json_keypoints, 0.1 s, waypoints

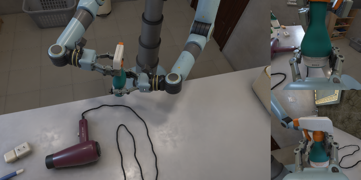R 489 112 240, -41 91 -6, 91 41 -3, 47. L 502 99 138, 38 -90 -18, -92 -39 1, 79. Camera 884 395 797, -49 -26 -83, -52 86 3
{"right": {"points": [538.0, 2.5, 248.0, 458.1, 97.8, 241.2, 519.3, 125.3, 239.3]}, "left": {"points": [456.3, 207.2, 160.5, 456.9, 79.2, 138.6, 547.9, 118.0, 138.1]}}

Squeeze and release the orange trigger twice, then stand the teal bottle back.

{"right": {"points": [536.6, 1.6, 248.6, 460.9, 98.9, 241.8, 513.5, 122.5, 239.7]}, "left": {"points": [456.8, 207.2, 161.3, 458.8, 79.9, 139.1, 547.2, 117.7, 138.4]}}
